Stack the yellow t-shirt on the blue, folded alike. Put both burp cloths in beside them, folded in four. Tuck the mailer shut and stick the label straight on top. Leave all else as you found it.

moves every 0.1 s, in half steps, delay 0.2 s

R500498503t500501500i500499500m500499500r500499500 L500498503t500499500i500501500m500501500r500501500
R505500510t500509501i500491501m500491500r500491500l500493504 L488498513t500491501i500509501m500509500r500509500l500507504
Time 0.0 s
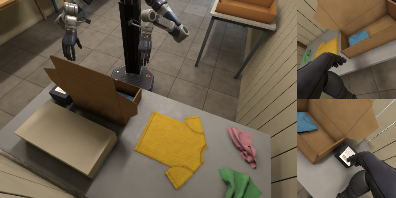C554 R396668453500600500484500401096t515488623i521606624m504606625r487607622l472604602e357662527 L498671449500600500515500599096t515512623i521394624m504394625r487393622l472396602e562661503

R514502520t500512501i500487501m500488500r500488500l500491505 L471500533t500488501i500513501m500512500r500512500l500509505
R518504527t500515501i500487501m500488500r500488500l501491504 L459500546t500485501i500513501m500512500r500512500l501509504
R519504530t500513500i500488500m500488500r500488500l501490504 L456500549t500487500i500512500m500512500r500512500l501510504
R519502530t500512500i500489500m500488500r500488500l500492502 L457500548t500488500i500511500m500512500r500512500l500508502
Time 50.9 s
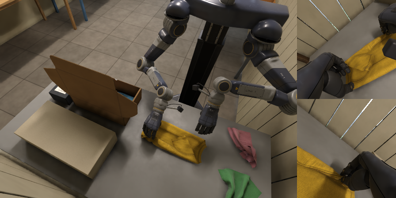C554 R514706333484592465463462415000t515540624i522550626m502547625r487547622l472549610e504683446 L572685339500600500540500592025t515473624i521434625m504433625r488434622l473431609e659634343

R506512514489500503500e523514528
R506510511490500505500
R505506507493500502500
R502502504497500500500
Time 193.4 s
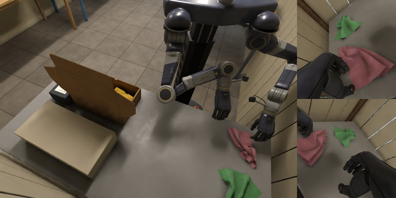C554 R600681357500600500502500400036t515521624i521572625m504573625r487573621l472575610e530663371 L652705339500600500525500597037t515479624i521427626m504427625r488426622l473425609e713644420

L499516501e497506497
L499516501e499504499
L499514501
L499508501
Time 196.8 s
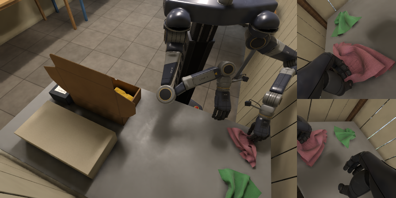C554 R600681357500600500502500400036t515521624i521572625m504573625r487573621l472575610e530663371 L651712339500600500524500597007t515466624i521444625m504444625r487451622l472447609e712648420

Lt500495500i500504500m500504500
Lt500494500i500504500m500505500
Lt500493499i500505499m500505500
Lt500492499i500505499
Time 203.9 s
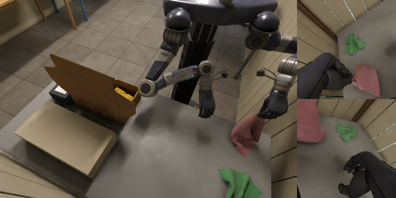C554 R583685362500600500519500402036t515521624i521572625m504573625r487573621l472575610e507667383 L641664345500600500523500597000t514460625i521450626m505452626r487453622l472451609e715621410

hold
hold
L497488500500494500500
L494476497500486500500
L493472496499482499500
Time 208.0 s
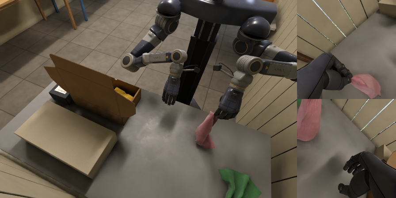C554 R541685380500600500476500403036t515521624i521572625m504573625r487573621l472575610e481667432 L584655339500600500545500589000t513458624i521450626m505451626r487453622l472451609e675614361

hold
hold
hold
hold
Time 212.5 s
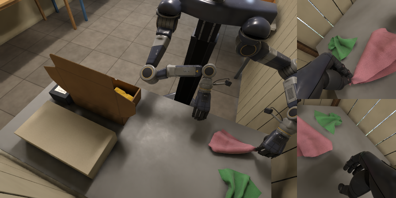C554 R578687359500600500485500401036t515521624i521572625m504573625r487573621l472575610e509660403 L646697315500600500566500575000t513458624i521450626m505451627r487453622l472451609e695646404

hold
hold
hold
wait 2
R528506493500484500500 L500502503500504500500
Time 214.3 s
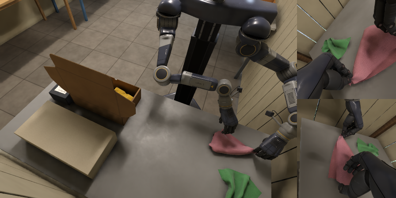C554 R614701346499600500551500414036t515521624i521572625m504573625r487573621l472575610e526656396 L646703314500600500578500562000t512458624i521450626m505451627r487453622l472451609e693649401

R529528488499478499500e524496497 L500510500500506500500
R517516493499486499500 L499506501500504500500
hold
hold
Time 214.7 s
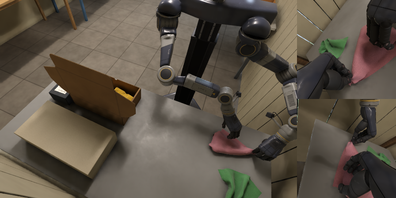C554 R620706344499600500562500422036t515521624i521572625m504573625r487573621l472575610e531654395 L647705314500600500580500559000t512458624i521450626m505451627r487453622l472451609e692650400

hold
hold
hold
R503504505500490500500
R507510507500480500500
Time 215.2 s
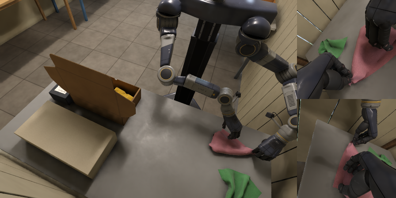C554 R620706344500600500562500422036t515521624i521572625m504573625r487573621l472575610e530654395 L647705314500600500581500559000t512458624i521450626m505451627r487453622l472451609e692650400

R507510507501476499500
R505510507501478499500
R503510505499486499500
R500510503
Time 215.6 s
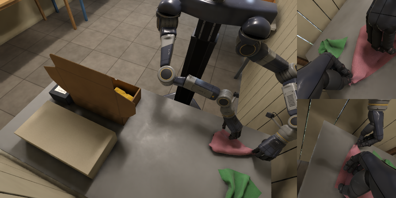C554 R621709345500600501574500433036t515521624i521572625m504573625r487573621l472575610e531655396 L647705314500600500581500559000t512458624i521450626m505451627r487453622l472451609e692650400

R500510503
R500508503
R499504504
hold
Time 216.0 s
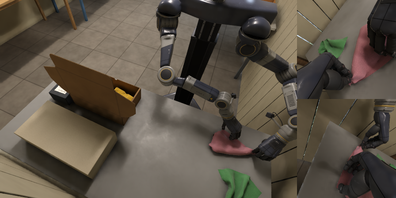C554 R622711345500600500576500435036t515521624i521572625m504573625r487573621l472575610e531656396 L647705314500600500581500559000t512458624i521450626m505451627r487453622l472451609e692650400

R499500501500500500500
hold
hold
hold
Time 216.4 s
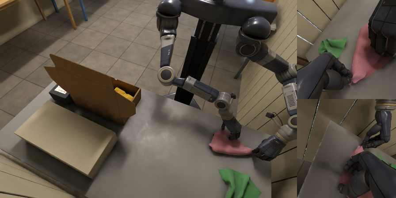C554 R621712345500600500576500435036t515521624i521572625m504573625r487573621l472575610e531656396 L647705314500600500581500559000t512458624i521450626m505451627r487453622l472451609e692650400

hold
R497496503
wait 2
R500498503
hold
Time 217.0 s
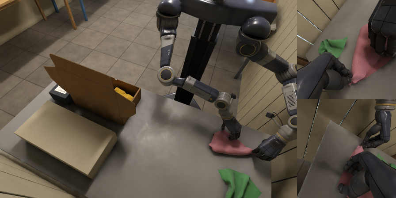C554 R621711345500600500576500435036t515521624i521572625m504573625r487573621l472575610e531656396 L647705314500600500581500559000t512458624i521450626m505451627r487453622l472451609e692650400

hold
R499500501
R499506501
R500510503
R499508504
R499508504
hold
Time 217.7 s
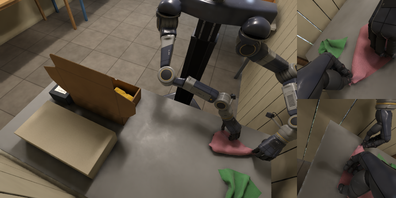C554 R622712345500600500576500435037t514521624i521572625m504573625r487573621l472575610e531656397 L646705314500600500581500559000t512458624i521450626m505451627r487453622l472451609e692650400

R497506503
Rt501501500
Rt501501501
Rm500500501
hold
Rt501501500
hold
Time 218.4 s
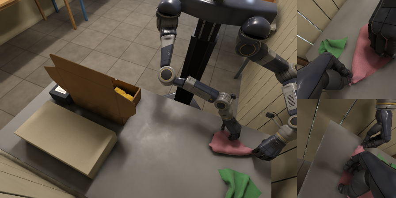C554 R621712345500600500576500435036t515521625i521572625m504572626r487573621l472575610e531656397 L646705314500600500581500559000t512458624i521450626m505451627r487453622l472451609e692650400

R499506504t501507500i500496501m500494500r500495500l500496500
Rt500506500
Rt500506500i500495500m500494500r500495500l500496500
Rt500506500i500493500m500494500r500495500l500495500
Rt500506500i500493500m500494500r500495500l500495500
Rt500506500i500494500m500494500r500495500l500495500
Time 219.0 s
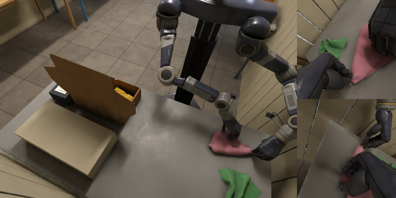C554 R622712345500600500576500435023t515527625i521566626m504565626r487566621l472570610e531656397 L646705314500600500581500559000t512458624i521450626m505451627r487453622l472451609e692650400

Rt500506499i500493499m500494499r500495500l500494500
R497506503t500506499i500493499m500494499r500495500l500494500
Rt501505500i500494500m500495500r500495500l500494500
R497504503i500495500m500495500r500495500l500494500
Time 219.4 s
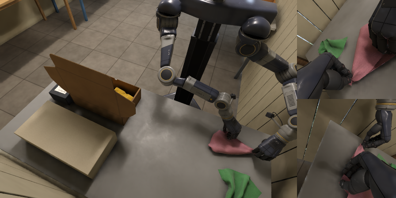C554 R622712345500600500576500435010t514533624i521559626m504558625r487560621l472563610e531657397 L646705314500600500581500559000t512458624i521450626m505451627r487453622l472451609e692650400

Rt500504500i500494500m500495500r500495500l500494500
Rt500505500i500493499m500495500r500495500l501493499
Rt500506500i500492498m500494500r500495500l501493499
Rt500507500r500495500
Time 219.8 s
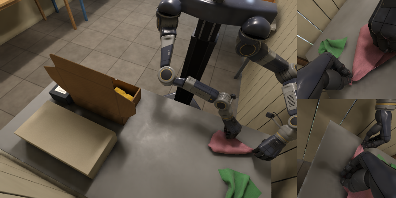C554 R622712345501600500576499435001t515537625i521554627m504552626r487553622l472554609e531657397 L646705314500600500581500559000t512458624i521450626m505451627r487453622l472451609e692650400

R497508503t501511497i499493498m500496498r500495500
Rt502526489i498486494m501492495
R496508504t504538481i497479490m501489494
R496506504t505541478i497478489m501487493
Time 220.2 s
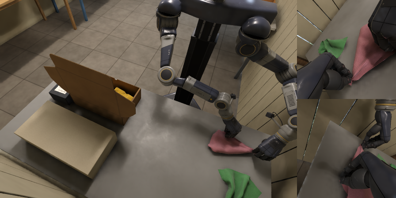C554 R622712345501600500576499435000t515538626i521550626m504551626r487548622l473549609e531656397 L646705314500600500580500559000t512458624i521450626m505451627r487453622l472451609e692650400

hold
Rt506531482
R499504504m498492495
hold
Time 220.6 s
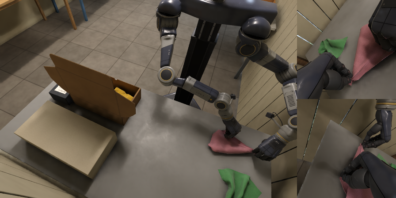C554 R621712345500600500576500435000t516546623i522551626m507547625r487547622l473549609e531657397 L646705314500600500581500559000t512458624i521450626m505451627r487453622l472451609e692650400

hold
Rt505531482
hold
hold
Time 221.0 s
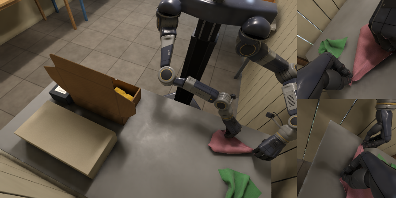C554 R622712345501600500576499435000t515547623i522551626m505546624r487547622l473549609e531657397 L647705314500600500581500559000t512458624i521450626m505451627r487453622l472451609e692650400

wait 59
R497494503 L495492506500504500500
R499484501501500501500 L489486509500510500500
R500476500 L488484511500512500500
R499474501 L489484512500512500500
R499474501 L492484509500510500500
R500474503 L495484506500508500500
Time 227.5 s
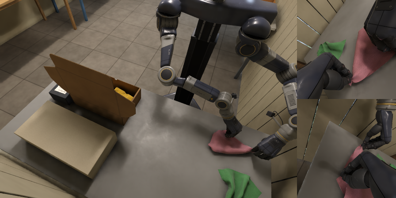C554 R621709345500600501576500435000t515547623i522551626m505547624r487547622l473549609e531655396 L645703315500600500584500554000t512458624i521450626m505451627r487453622l472451609e693649400

R499474501 L497484503500508500500
R499474501t501505498i499495498m499502500r500504500l500504500 L496484504500508500500
R499474501t500502499i499497499m498503501 L497484506500508500500
R499474501t500501499i499497499 L497484506500506500500e503490494
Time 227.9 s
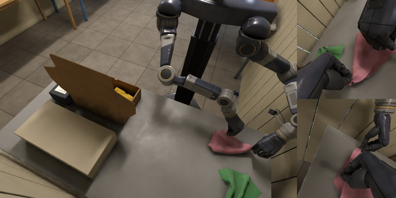C554 R622703344500600501576500435000t515547623i522551626m505547624r487548622l473550609e530653395 L644699316500600501588499547000t512457624i521450626m505450627r487453622l472451609e693648398

R499484501t500499499i500497499m499502501 L499490504500504500500e503490494
Rt500498499i500498499m499503501 L497496503
Rt500499499m500502501
Rt500501499i500498499
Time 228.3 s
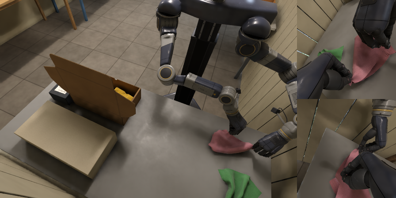C554 R622699344500600501576500435000t514544623i522552626m503549625r487551622l473553609e530652394 L643697317500600501590500544000t512457624i521450626m505450627r487453622l472451609e693646398

hold
R497498503499502501500
R492500506493512499500t500496501i500504501m499505500r500505500l499504501 L500498503
R489500509488524495500t500486502i501513502m498516503r500514501l499510501
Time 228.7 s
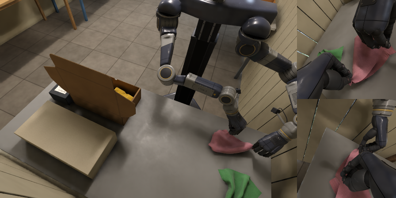C554 R621699344499600499574500433000t514543622i523551626m503551626r487551622l473553609e530652394 L643698317500600501590500544000t512457624i521450626m505450627r487453622l472451609e693646398

R486500512487528494500t500480501i500518501m500515500r500517501l499513501e482514508 L500498500
R485502511486528495500i499514499m501512499r501510499l501514500
R486502509486530495500t501491500i498509499m502507498r500508499l500510499
R488502511487530494500t501497500i499504499l501506499 L501498501497500500500
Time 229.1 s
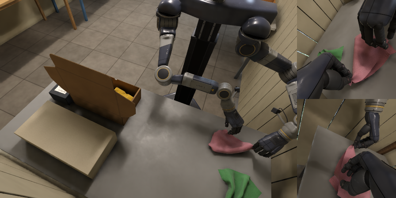C554 R619700345502599490561491421026t514526624i523567626m503566626r488567622l472567610e526656396 L643697316500600501590500544000t512457624i521450626m505450627r487453622l472451609e693646397

R488500511487530494500r500503500
R485500511486530495500
R488502511486528495500t501501501i499499500 L499498501
R486502509486528495500
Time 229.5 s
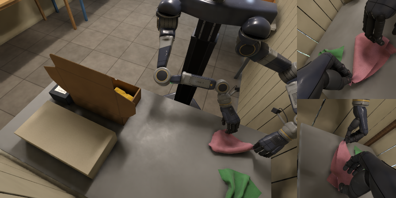C554 R616700347503598479541480411033t514523624i522571626m504570625r488571621l473573609e526662400 L644697316500600499590500544000t512457624i521450626m505450627r487453622l472451609e693646398

R486502509486530495500e515514511
R488502511487530494500e517512508 L500498500
R488502511487528494500
R488502511486528495500
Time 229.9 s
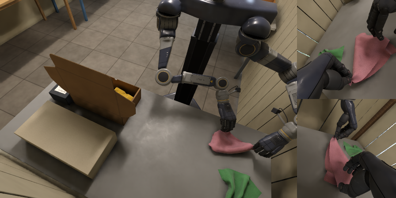C554 R613701348502595468519468407032t515524625i521570626m504570625r488571621l473573609e529666403 L644697316500600500590500544000t512457624i521450626m505450627r487453622l472451609e693646398

R488500511486530495500
R488502511488528495500 L501498501
R492500506491516498500
hold
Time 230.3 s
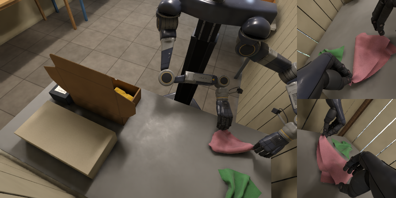C554 R610701350498591459497459409032t515524625i521570626m504571625r488571621l473573609e534669406 L644697316500600500590500544000t512457624i521450626m505450627r487453622l472451609e693646397

hold
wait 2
Rt500499500i500502500m500499500
Rt499491501i499510502m500492496r500495498l500499500
Rt499479501i497523501m501481479r501481486l503486496
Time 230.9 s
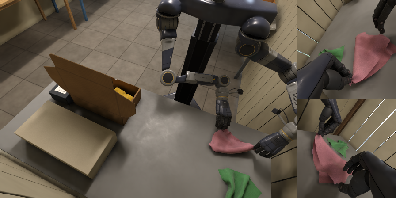C554 R610701350497590457495457410033t515523625i521572626m504570625r488571621l473573609e534669406 L644697316500600499590500544000t512457624i521450626m505450627r487453622l472451609e693646397

Rt500471499i495529498m502475460r502471467l506469479
Rt501474497i496523496m502484459r502479456l506469462
Rm501496477r501490466l502483460
Rm500498492l500498474
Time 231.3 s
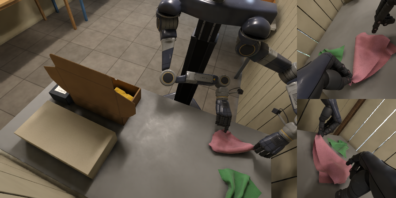C554 R610701350497590457495457410067t515492624i516603624m506544581r490541579l479539578e534669406 L644697316500600499590500544000t512457624i521450626m505450627r487453622l472451609e693646397

Rm500500495l500501489
Rr500500498l500501497
Rr500500498l501500499
Rr500500498
